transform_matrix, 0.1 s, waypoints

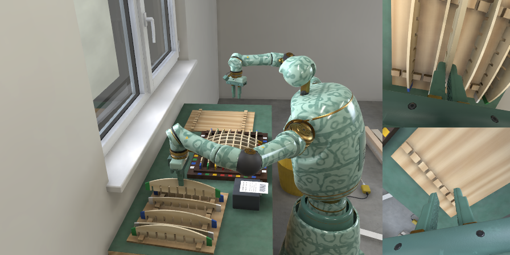R 589 -346 182, 0 0 -100, 98 -18 0, 25. L 513 503 152, -1 1 -100, -21 98 2, 5. Base. Camera -97 1543 1001, 42 -79 -45, -90 -44 -6
right matrix: 0.184 0.983 -0.004 0.589 0.983 -0.184 0.003 -0.346 0.002 -0.004 -1.000 0.182; gripper: 0.025
left matrix: -0.977 -0.212 -0.006 0.513 -0.212 0.977 0.014 0.503 0.003 0.015 -1.000 0.152; gripper: 0.005
base: 0.000 0.000 0.000

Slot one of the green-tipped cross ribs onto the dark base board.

right matrix: 0.184 0.983 -0.005 0.589 0.983 -0.183 0.005 -0.347 0.003 -0.006 -1.000 0.181
left matrix: -0.977 -0.212 -0.008 0.513 -0.212 0.977 0.015 0.459 0.005 0.017 -1.000 0.176; gripper: 0.000
